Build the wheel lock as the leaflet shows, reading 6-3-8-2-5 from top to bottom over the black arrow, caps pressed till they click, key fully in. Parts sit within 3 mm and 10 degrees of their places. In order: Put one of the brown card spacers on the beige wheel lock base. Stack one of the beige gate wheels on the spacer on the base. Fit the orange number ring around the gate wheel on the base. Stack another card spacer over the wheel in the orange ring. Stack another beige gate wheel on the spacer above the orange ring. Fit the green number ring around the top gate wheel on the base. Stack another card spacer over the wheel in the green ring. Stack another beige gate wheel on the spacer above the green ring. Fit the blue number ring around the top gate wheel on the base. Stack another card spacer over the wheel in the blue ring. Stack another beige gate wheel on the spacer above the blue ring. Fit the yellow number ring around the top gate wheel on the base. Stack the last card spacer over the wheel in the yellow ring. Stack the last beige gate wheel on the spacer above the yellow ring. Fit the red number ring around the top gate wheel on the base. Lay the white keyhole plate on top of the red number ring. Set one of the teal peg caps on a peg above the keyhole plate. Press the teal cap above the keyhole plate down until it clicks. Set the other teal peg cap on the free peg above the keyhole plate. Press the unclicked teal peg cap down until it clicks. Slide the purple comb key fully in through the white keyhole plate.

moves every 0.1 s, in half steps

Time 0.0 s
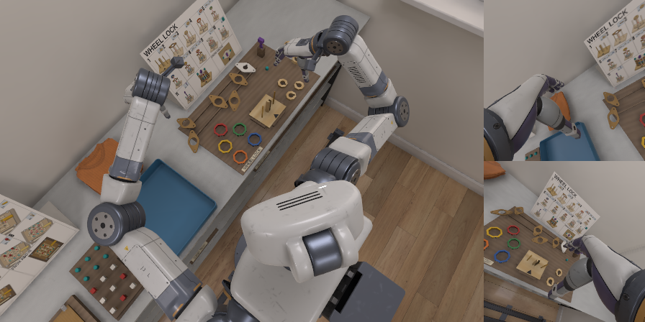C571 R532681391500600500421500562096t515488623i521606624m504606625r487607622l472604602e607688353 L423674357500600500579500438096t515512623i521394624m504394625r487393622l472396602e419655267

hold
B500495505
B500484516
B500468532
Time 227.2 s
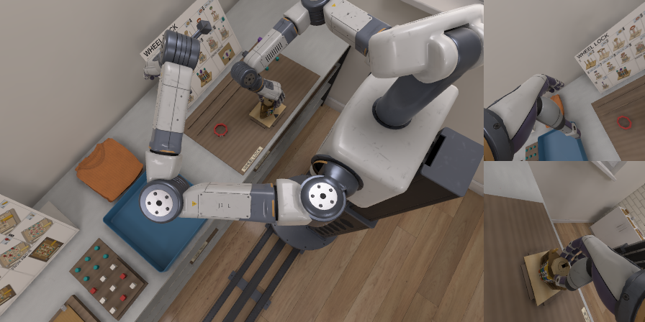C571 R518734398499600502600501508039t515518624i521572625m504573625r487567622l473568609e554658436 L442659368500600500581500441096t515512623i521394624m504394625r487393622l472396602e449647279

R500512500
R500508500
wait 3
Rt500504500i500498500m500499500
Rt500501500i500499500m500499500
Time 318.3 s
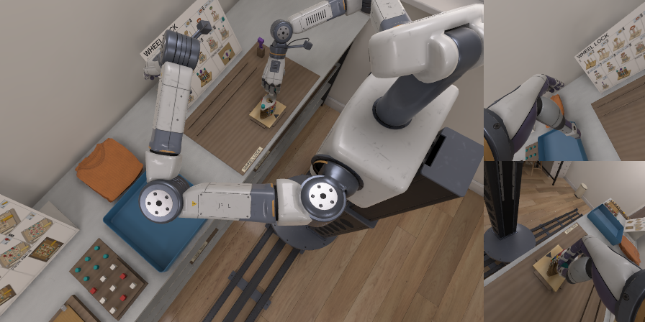C571 R526729405507600498471500404004t515537624i521553625m503560626r488551622l472553609e602660450 L442659368500600500581500441096t515512623i521394624m504394625r487393622l472396602e449647279

R501492498
R500488500
R500488500499500502500m501492496
hold
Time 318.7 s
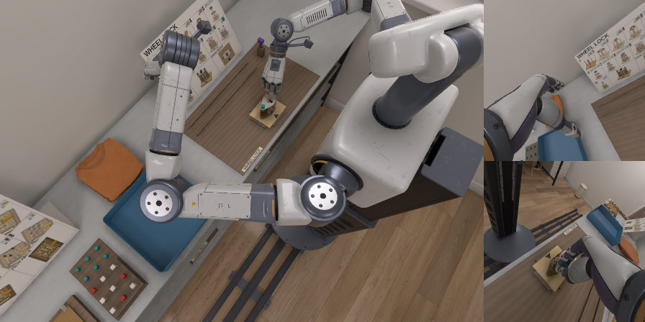C571 R526727405507600498471500404004t515537624i521553625m504559625r488551622l472553609e602660450 L442659368500600500581500441096t515512623i521394624m504394625r487393622l472396602e449647279

hold
hold
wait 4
R500500500501500498500
R500504500501500494500
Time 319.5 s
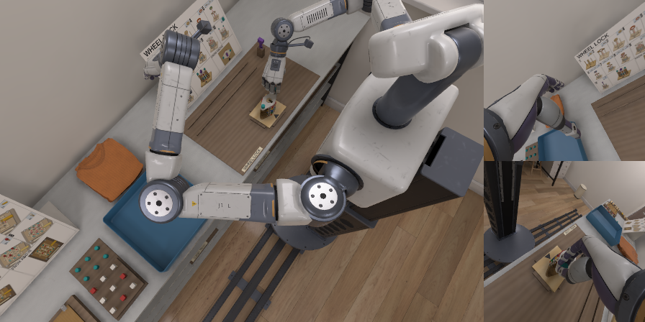C571 R526727405507600498471500404004t515537624i521553625m504559625r488551622l472553609e603660450 L442659368500600500581500441096t515512623i521394624m504394625r487393622l472396602e449647279

R500506500500500491500
R499506502500500491500
R499504502
R500506500
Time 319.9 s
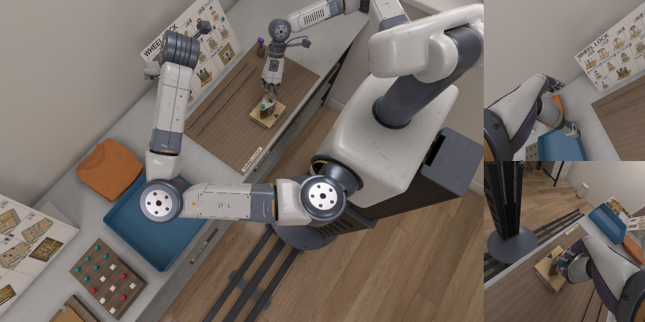C571 R526728406512599498471501404004t515537624i521553625m504559625r488551622l472553609e600660450 L442659368500600500581500441096t515512623i521394624m504394625r487393622l472396602e449647279

R501506498
R500508500
R500506500t499510497i500498499
R500508500
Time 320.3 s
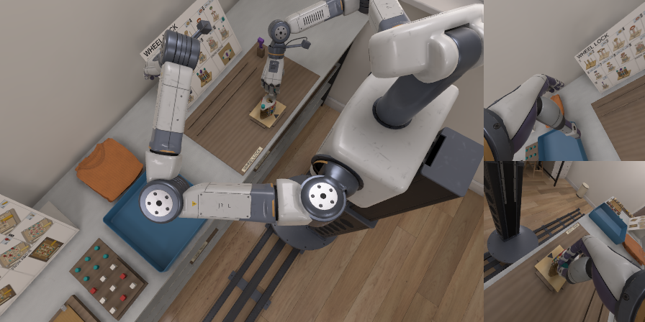C571 R526729405512599498471501404004t514537624i521553625m504559625r488551622l472553609e600661450 L442659368500600500581500441096t515512623i521394624m504394625r487393622l472396602e449647279

R500506500
R500508500
R500500500
hold
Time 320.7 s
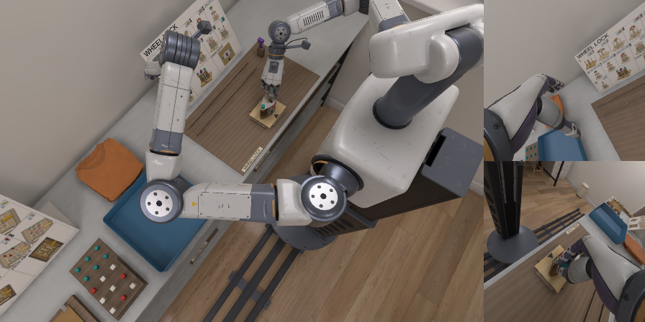C571 R526729405511599498471501404004t514536624i521552625m504559625r488551622l472553609e600661450 L442659368500600500581500441096t515512623i521394624m504394625r487393622l472396602e449647279

hold
hold
hold
hold
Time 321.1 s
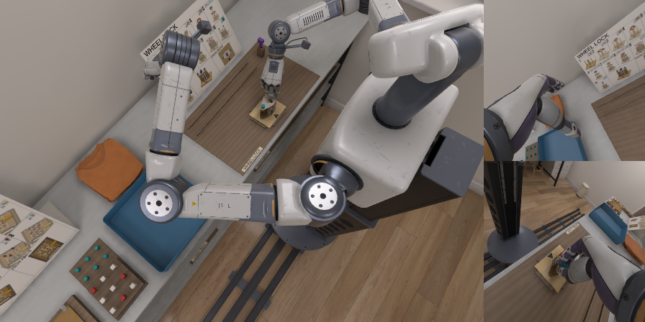C571 R526729405512599498471501404004t514536624i521552625m504559625r488551622l472553609e600661450 L442659368500600500581500441096t515512623i521394624m504394625r487393622l472396602e449647279

R499498502499500497500
R499494502
R499490502
R500488500
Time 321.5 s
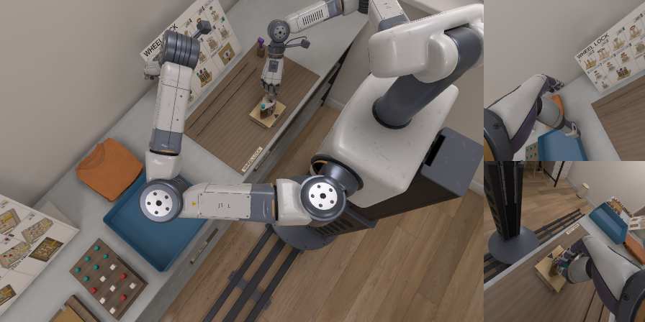C571 R526728405513599497471501404004t514537624i521552625m504559625r488551622l472553609e600660450 L442659368500600500581500441096t515512623i521394624m504394625r487393622l472396602e449647279

R500490500
R500492500i500499500
hold
hold
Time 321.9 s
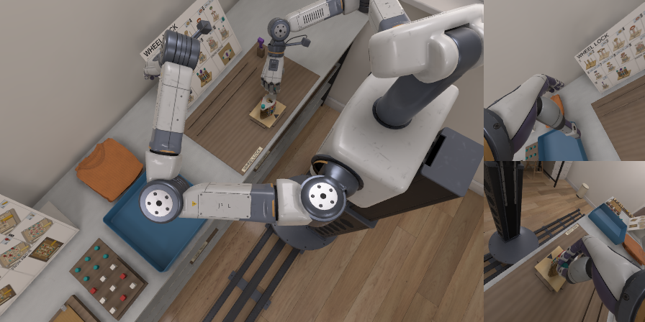C571 R526727405513599497471501404004t514537624i521553625m504559625r488551622l472553609e600660450 L442659368500600500581500441096t515512623i521394624m504394625r487393622l472396602e449647279

hold
R500498500
hold
hold
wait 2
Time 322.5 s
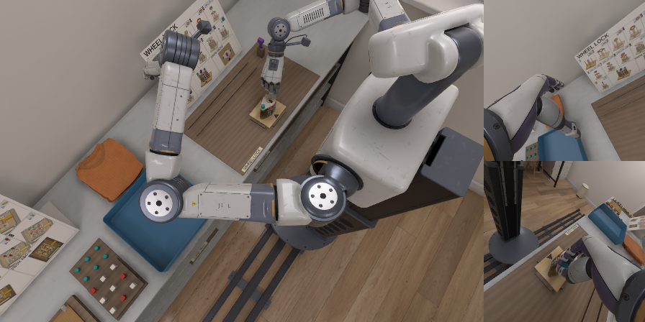C571 R526727406513599497471501404004t514537624i521553625m504559625r488551622l472553609e600660450 L442659368500600500581500441096t515512623i521394624m504394625r487393622l472396602e449647279

R500504500496498498500
R500506500493500497500
R499506502490500498500
R499504502
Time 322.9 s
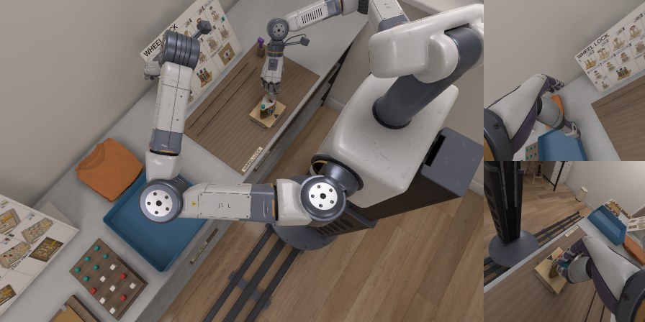C571 R526727406514599493471497404004t514537624i521553625m504559625r488551622l472553609e599661450 L442659368500600500581500441096t515512623i521394624m504394625r487393622l472396602e449647279

R500506500
R500506500
R500508500
R500508500
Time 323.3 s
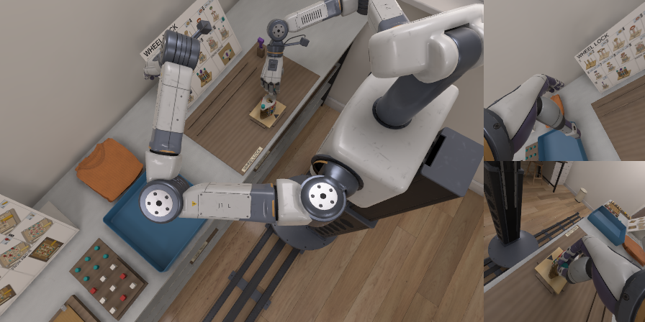C571 R526729405514599492471497404004t514537624i521553625m504559625r488551622l472553609e599662450 L442659368500600500581500441096t515512623i521394624m504394625r487393622l472396602e449647279

R500508500
R500506500
R500506500
R500506500
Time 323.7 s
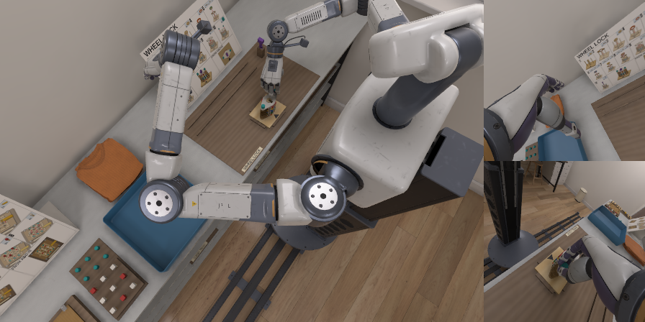C571 R526729405514599492471497404004t515537624i521553625m504559625r488551622l472553609e599662450 L442659368500600500581500441096t515512623i521394624m504394625r487393622l472396602e449647279

R500500500
hold
hold
hold
hold
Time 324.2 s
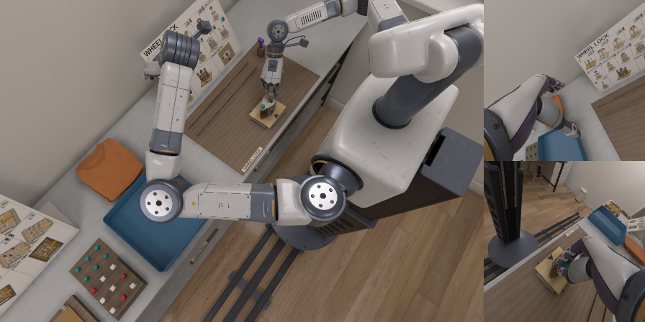C571 R526729405514599492471497404004t514537624i521553625m504559625r488551622l472553609e599662450 L442659368500600500581500441096t515512623i521394624m504394625r487393622l472396602e449647279

hold
Rt499509497m500494497
Rt500503499i500499500m500498499
Rt500499500i500501500m500501500r500501500l500501500
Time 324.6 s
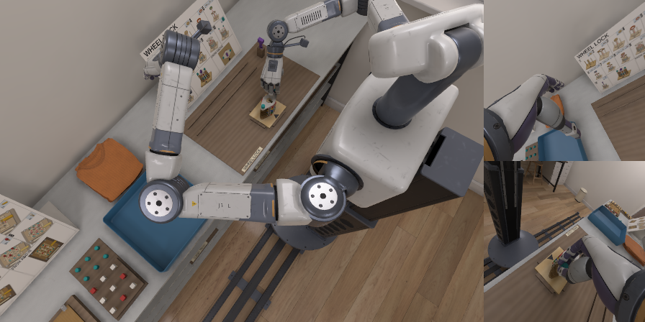C571 R526729405514599492471497404005t514536624i521553626m504560625r488551622l472553609e599662450 L442659368500600500581500441096t515512623i521394624m504394625r487393622l472396602e449647279

Rt500497500i500503500m500503500r500503500l500503500
Rt500495500i500505500m500505500r500506500l500505500
Rt500492500i500512500m500508500r500511500l500511500
Rt500494500i500510500m500504500r500508500l500509500
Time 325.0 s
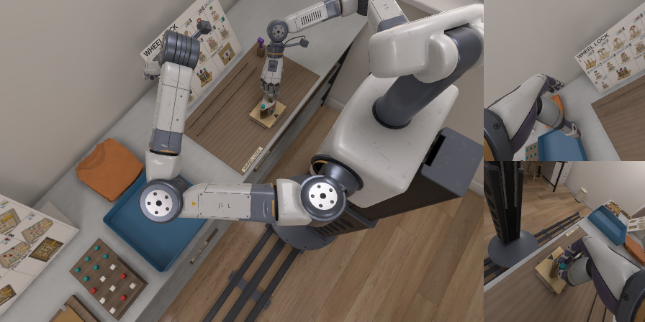C571 R526729405514599493471497404020t514530624i521562625m504567625r488560622l472561609e599662450 L442659368500600500581500441096t515512623i521394624m504394625r487393622l472396602e449647279

Ri500506500m501500500r500509500l500508500
Rt501500500r500505500l500505500
R500498500m500499500
hold
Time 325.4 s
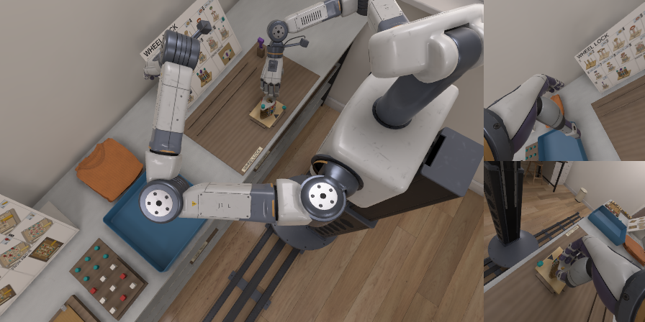C571 R526729405514599492471497404022t515528624i521565625m504565625r487566622l472568609e599662450 L442659368500600500581500441096t515512623i521394624m504394625r487393622l472396602e449647279

R500492500
R500488500
R499482497
R496482494501500503500
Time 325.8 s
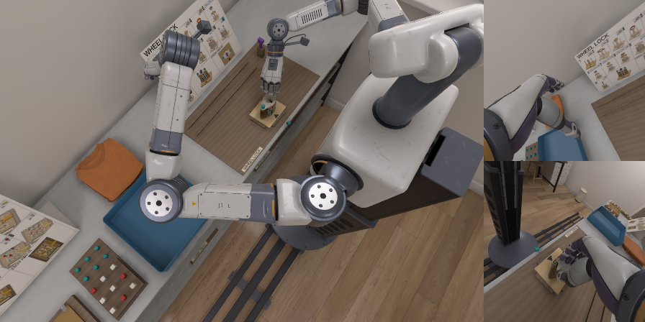C571 R526727405514599493471497404022t515529624i521565625m504565625r487566622l472568609e600661450 L442659368500600500581500441096t515512623i521394624m504394625r487393622l472396602e449647279

R490486487506500507500
R486492478509500510500
R485496476508500512500
R488500477506500511500
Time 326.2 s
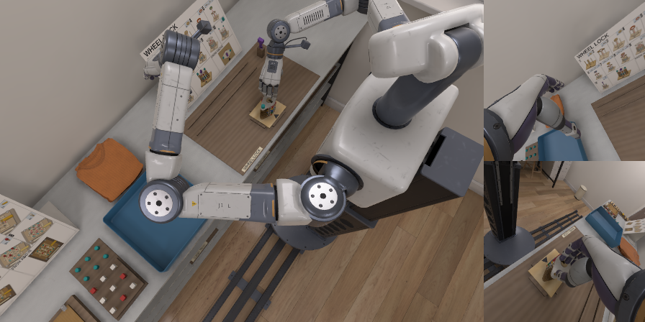C571 R523725402507600497471499404022t515529624i521565625m504565625r487566622l472568609e599661450 L442659368500600500581500441096t515512623i521394624m504394625r487393622l472396602e449647279

R491500485
R496502494503500503500
hold
hold
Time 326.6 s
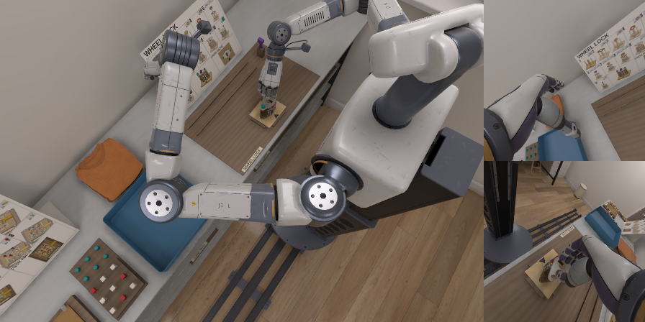C571 R522726400505600499471500404022t515529624i521565625m504565625r487566622l472568609e599661450 L442659368500600500581500441096t515512623i521394624m504394625r487393622l472396602e449647279

hold
hold
R500502500
R500506500
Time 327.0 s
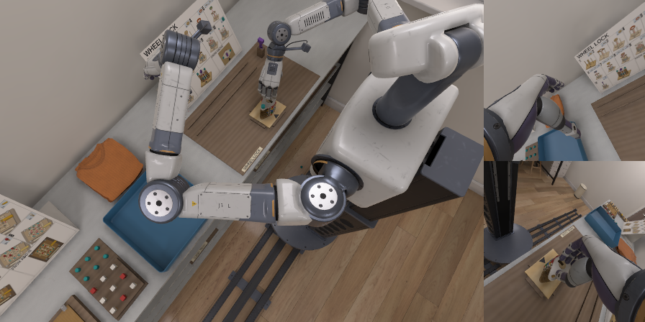C571 R522726400505600499471500404022t515529624i521565625m504565625r487566622l472568609e599661450 L442659368500600500581500441096t515512623i521394624m504394625r487393622l472396602e449647279

R500510500
R500510500
R500508500
R500506500
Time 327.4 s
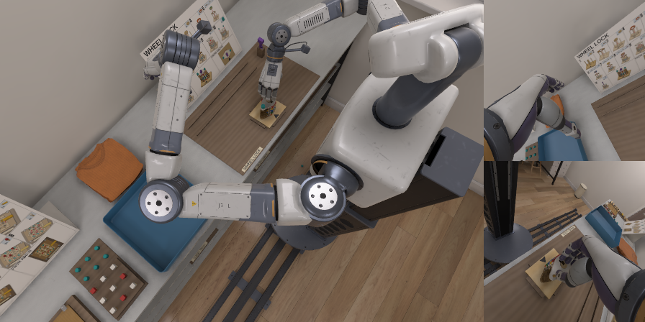C571 R522727400505600499471500404022t515529624i521565625m504565625r487566622l472568609e599662450 L442659368500600500581500441096t515512623i521394624m504394625r487393622l472396602e449647279

R500506500
R500506500
R500506500
R500506500
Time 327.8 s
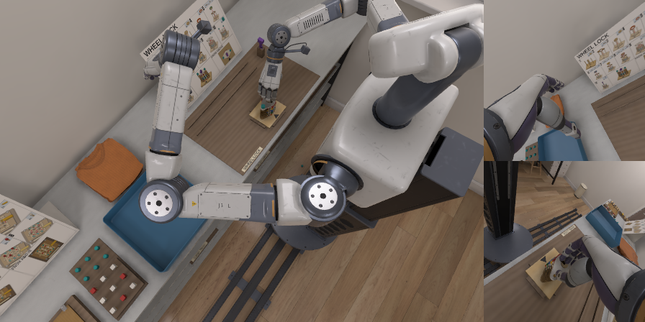C571 R522729400505600499471500404022t515529624i521565625m504565625r487566622l472568609e599662450 L442659368500600500581500441096t515512623i521394624m504394625r487393622l472396602e449647279

R500506500
R500506500
hold
R500508500
Rt499499500
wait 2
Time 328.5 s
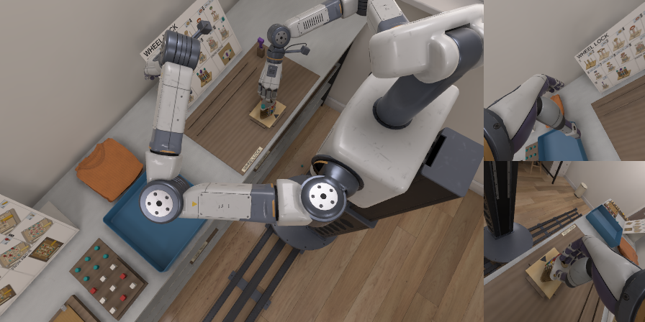C571 R522729401505600499471501404022t516528624i521565625m504565625r487566622l472568609e598662450 L442659368500600500581500441096t515512623i521394624m504394625r487393622l472396602e449647279

R507490503t499497501i500502500m500502501r500502500l500502500
R518472508498504499500m500502500
R545458522499510502500
R579460535501516503500e604462498
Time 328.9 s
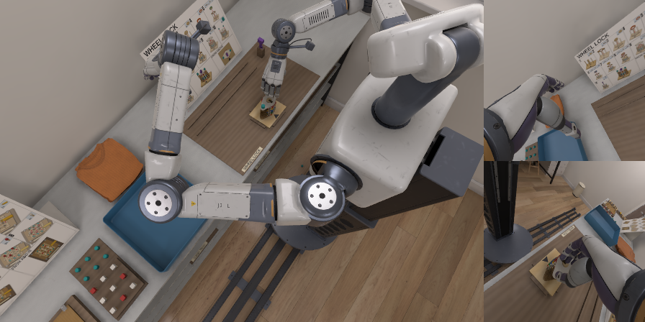C571 R527724403505600499468500405027t515526625i521567625m504567625r487568622l472570609e603660450 L442660368500600500581500441096t515512623i521394624m504394625r487393622l472396602e449647279

R613474551501520503500e644460486
R637488561501524503500t500501499e666456467
R649498569501528503500
R651498570501530503500
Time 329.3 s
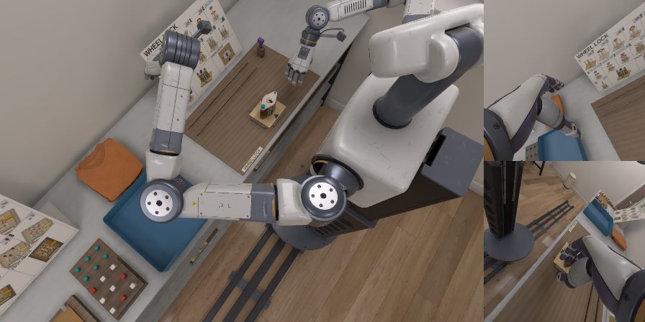C571 R552721415502600499453500412026t515526624i521567625m504567625r487568622l472570609e633652445 L442659368500600500581500441096t515512623i521394624m504394625r487393622l472396602e449647279

R645500567501528503500
R630500558502524501500
R600506547502518501500
R567510532500514500500
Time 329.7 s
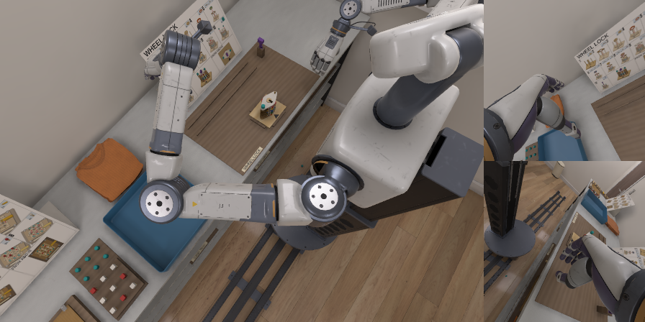C571 R575722425500600500440500420026t515526624i521567625m504567625r487568622l472570609e658643429 L442659368500600500581500441096t515512623i521394624m504394625r487393622l472396602e449647279

R534510517
R514506508
R501502503501500498500
R500500500
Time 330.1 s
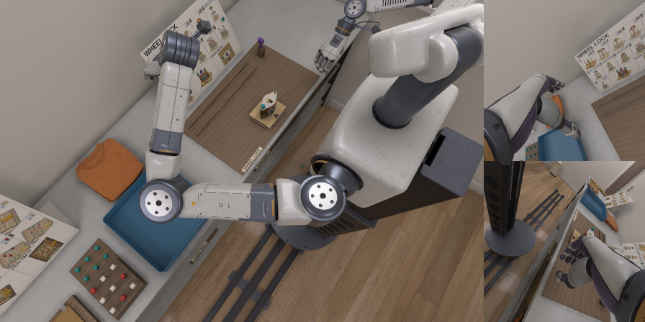C571 R578723426501600500438500421026t515526624i521567625m504567625r487568622l472570609e661641426 L442659368500600500581500441096t515512623i521394624m504394625r487393622l472396602e449647279

hold
hold
hold
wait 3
Re491488505
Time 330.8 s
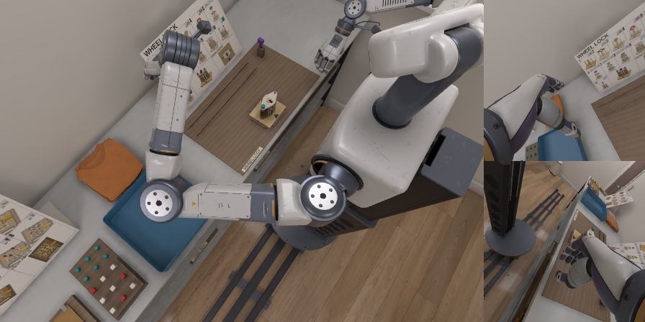C571 R578723426501600500438500421026t515526624i521567625m504567625r487568622l472570609e661641427 L442659368500600500581500441096t515512623i521394624m504394625r487393622l472396602e449647279

hold
Re490478507
R501500498 L501502492
R503500493500502500500 L503504473
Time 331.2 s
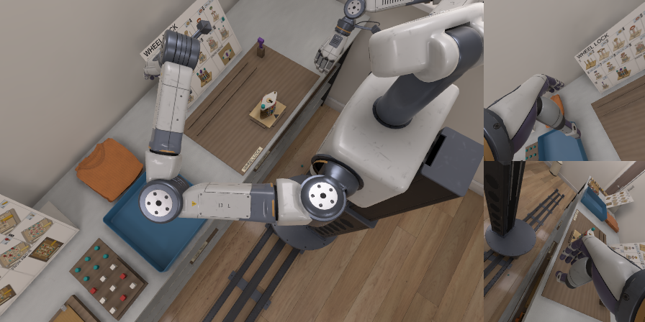C571 R578723426501600500438500421026t515526624i521567625m504567625r487568622l472570609e659638428 L442659368500600500581500441096t515512623i521394624m504394625r487393622l472396602e449646279

R510500483500504500500e506480492 L506508452500498500500
R516500470500508500500e512476483 L508510438500496500500
R522502460500512500500 L509510430
R526508452502514501500 L509510425500496500500
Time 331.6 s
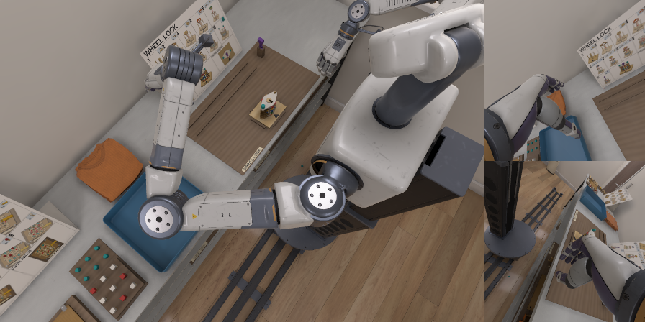C571 R581723421501600500435500424026t515526624i521567625m504567625r487568622l472570609e661634425 L443661358500600500582500442096t515512623i521394624m504394625r487393622l472396602e449649269

R530516448502516501500 L511512422
R532526442500520500500 L512514415498496499500
R533534440500522500500 L513514412498496499500
R531542440500522500500 L512516405500496500500
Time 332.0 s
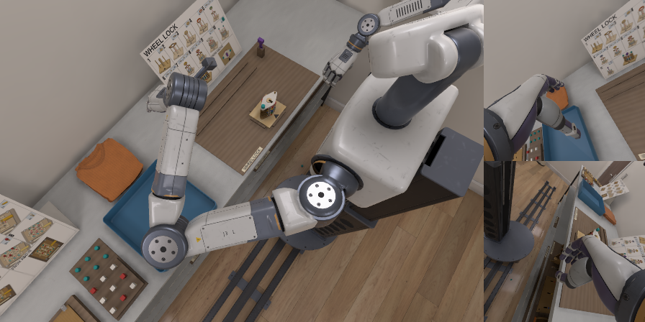C571 R586727411501600500426501433026t515526624i521567625m504567625r487568622l472570609e664628420 L445663342500600500583500444096t515512623i521394624m504394625r487393622l472396602e452651254

R530552443500522500500 L514516401501496498500
R527558449500522500500 L513516396501496498500
R523562458499522502500 L513516396498494499500
R518568469499522502500 L514518395
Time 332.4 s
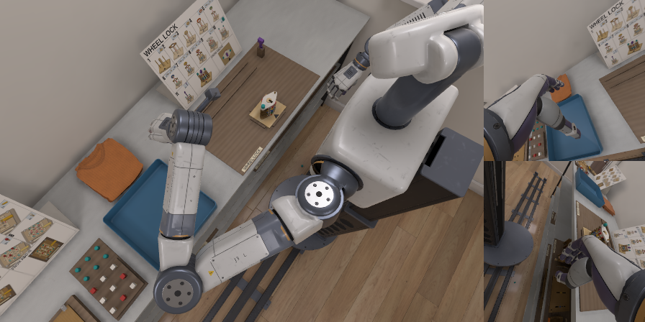C571 R591737401501600500417501444026t515526624i521567625m504567625r487568622l472570609e663628421 L448666323500600500585500447096t515512623i521394624m504394625r487393622l472396602e460650233

R513574482500522500500 L515518393498494499500
R506576492500520500500 L517518389
R503580497500518500500 L515516388500494500500
R502582501500516500500 L516518387500494500500
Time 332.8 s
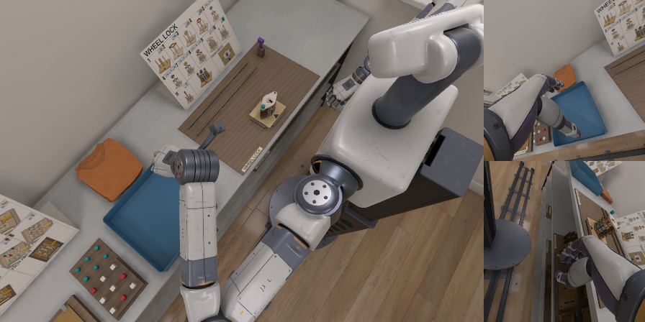C571 R593752399500600500410500456026t515526624i521567625m504567625r487568622l472570609e657637429 L451670302500600500586500449096t515512623i521394624m504394625r487393622l472396602e480644210

R502584501500512500500 L516518387
R502584501500508500500 L516518387501496498500e663456424
R502586501500506500500 L514518386500494500500e660472446
R500584500e469572515 L515518388500494500500
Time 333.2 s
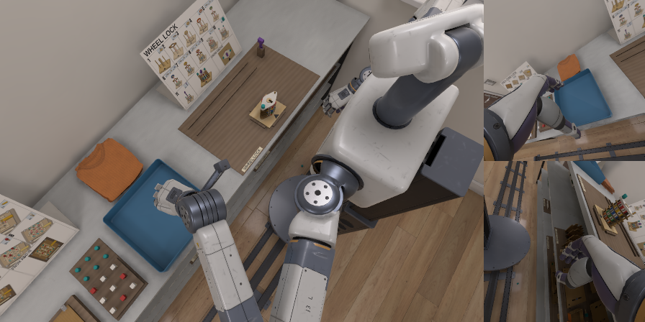C571 R593768399500600499407500462026t515526624i521567625m504567625r487568622l472570609e650650435 L453673281500600500588500452096t515512623i521394624m504394625r487393622l472396602e510635194

R499582502e475574506 L514518390500494500500
R502582501 L513516392500494500500
R501578503 L514514395
R501574503 L513516396500496500500
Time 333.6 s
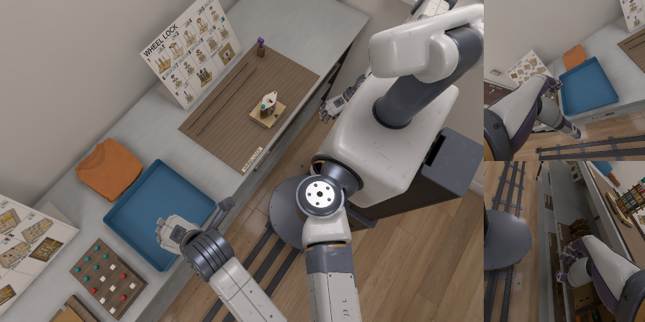C571 R593783399500600499407500463026t515526624i521567625m504567625r487568622l472570609e646664436 L456677261500600500589500455096t515512623i521394624m504394625r487393622l472396602e536634191

R502570501 L514516401500496500500
R502566501 L511516406500494500500
R500560500 L512516409e565522511
R500554500 L510514415498496499500e551526509
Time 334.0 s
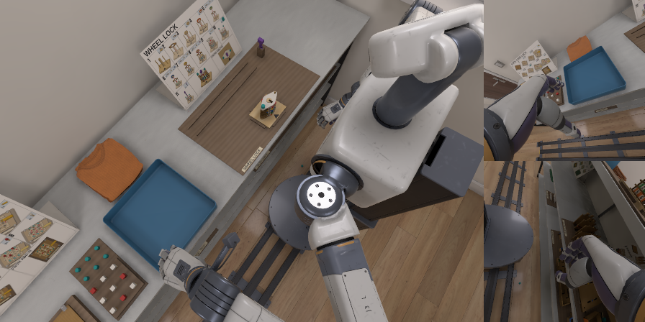C571 R593796399500600499407500463026t515526624i521567625m504567625r487568622l472570609e641675435 L458679243500600500591501458096t515512623i521394624m504394625r487393622l472396602e552637193

R499546502 L510514419498496499500
R500538500 L509512425e532552506
R499528502 L510510434500496500500e517600506
R502520501 L507508440e492640508
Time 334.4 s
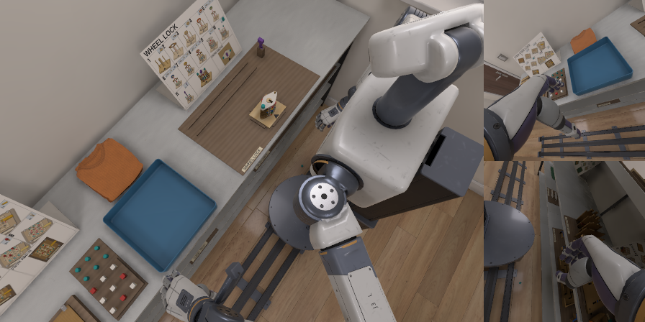C571 R593803399500600499407500463026t515526624i521567625m504567625r487568622l472570609e638681434 L460682229500600500592500460096t515512623i521394624m504394625r487393622l472396602e559648194

R500512500 L506508452e484624511
Le483570508
L501502492
hold
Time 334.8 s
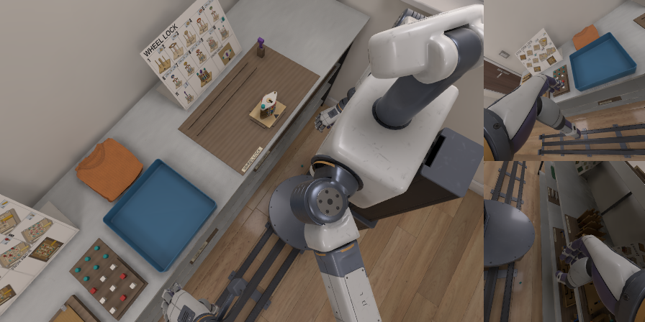C571 R593805399500600500407500463026t515526624i521567625m504567625r487568622l472570609e637682434 L461683223500600500592500460096t515512623i521394624m504394625r487393622l472396602e557664196

hold
hold
R500502500 L498504499
R500508500e499508502 L498508499e498508499
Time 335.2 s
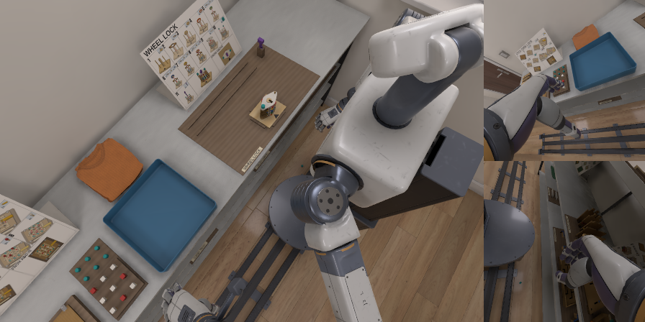C571 R593805399500600500407500463026t515526624i521567625m504567625r487568622l472570609e637682434 L461683223500600500592500460096t515512623i521394624m504394625r487393622l472396602e557664196

R500518500e499516502 L500516500e498518499
R500524500e500524500 L502522501e498526499
R500530500e500530500 L500530500e500532500
R500538500e500538500 L500538500e500538500
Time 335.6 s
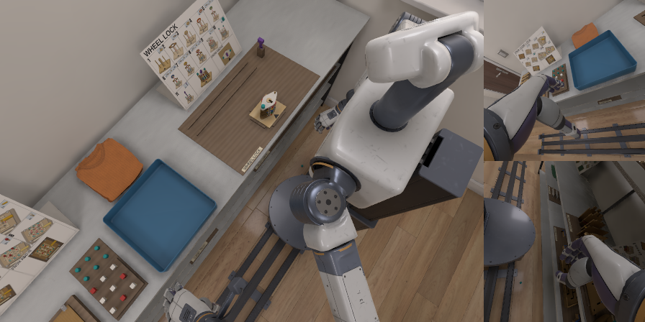C571 R593809399500600500407500463026t515526624i521567625m504567625r487568622l472570609e637686434 L461687223500600500592500460096t515512623i521394624m504394625r487393622l472396602e557668196

R500546500e500546500 L500546500e500544500
R500552500e498550499 L500552500e502548501
R500558500e496554498 L500558500e504550502
R500558500e495556498 L500558500e502550501
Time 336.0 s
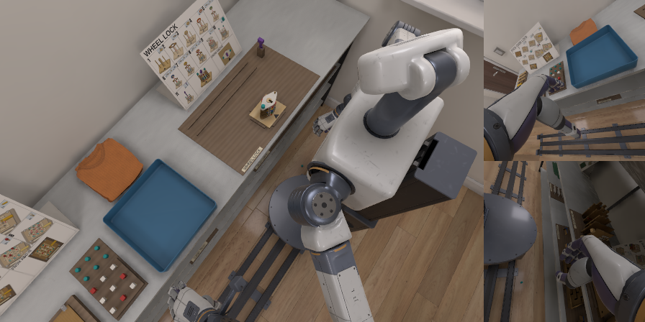C571 R593819399500600500407500463026t515526624i521567625m504567625r487568622l472570609e637696434 L461697223500600500592500460096t515512623i521394624m504394625r487393622l472396602e557677196

R500552500e498550499 L500552500e500548500
R502548501e500548500 L500548500e500548500
R500546500e502546501 L500548500e500548500
R500548500e502548501 L500548500e500548500
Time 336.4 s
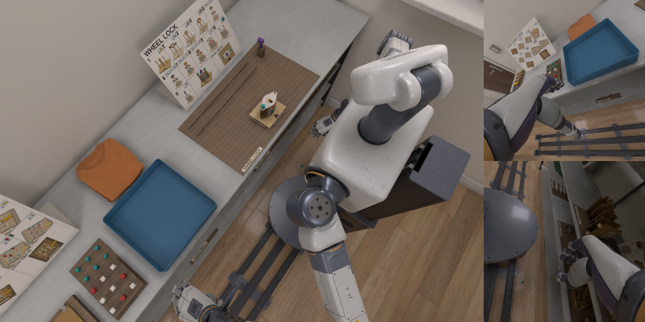C571 R593829399500600500407500463026t515526624i521567625m504567625r487568622l472570609e636705434 L461706222500600500592500460096t515512623i521394624m504394625r487393622l472396602e557686196

R499548502e502548501 L500548500e498550499
R500554500e500552500 L500552500e500552500
R500554500e498552499 L500554500e500554500
R500550500e500550500 L500550500e500550500
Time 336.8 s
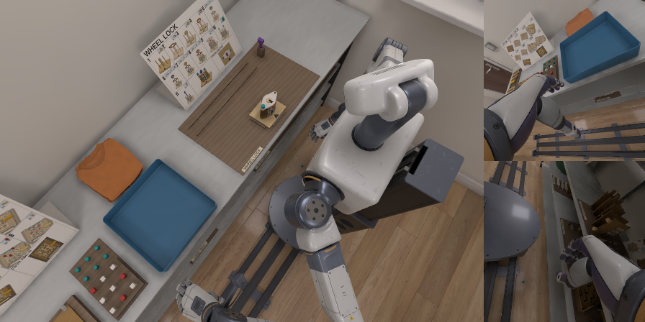C571 R593838399500600500407500463026t515526624i521567625m504567625r487568622l472570609e636715434 L461716222500600500592500460096t515512623i521394624m504394625r487393622l472396602e558696196

R502548501e500548500 L500550500e500550500
R500548500e500546500 L500548500e500548500
R500548500e500548500 L500548500e500548500
R500544500e502546501 L500544500e498546499
